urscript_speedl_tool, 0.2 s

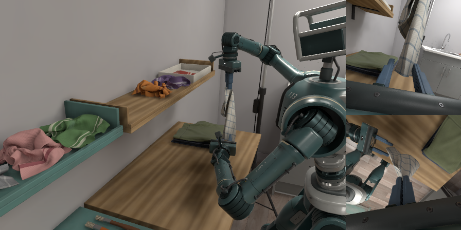R 260 314 1287, 5 100 3, -41 0 91, 2. L 245 538 1220, 24 -11 97, 97 0 -24, 38. Base. Camera 1509, 0 33 94, 100 -1 0

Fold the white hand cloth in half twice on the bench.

speedl(in_tool([0.000, 0.000, 0.000, 0.00, 0.00, 0.00]), a=5) # right
rq_move(255) # right
speedl(in_tool([0.000, 0.000, 0.000, 0.00, 0.00, 0.00]), a=5) # left
rq_move(255) # left
set_base([0.000, 0.000, 0.00])
